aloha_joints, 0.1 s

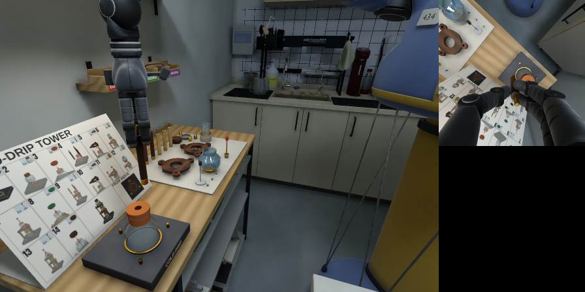R joints 103 11 -117 68 -72 21 51, 940 -31 286, -1 1 -100, -10 99 1, 5, tips 0 -12 176, 15 13 178, -15 17 178. Torso joints 835. Base. Camera 873 518 492, -21 -89 -40, -97 23 1
[1.801, 0.193, -2.040, 1.186, -1.249, 0.372, 0.898, 0.03, 0.000, -0.012, 0.176, 0.015, 0.013, 0.178, -0.015, 0.017, 0.178, 0.835, 0.000, 0.000, 0.000]

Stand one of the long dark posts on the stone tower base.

[1.786, 0.110, -2.022, 1.111, -1.265, 0.385, 0.911, 0.00, 0.000, -0.007, 0.174, 0.015, 0.010, 0.176, -0.015, 0.011, 0.176, 0.835, 0.000, 0.000, 0.000]
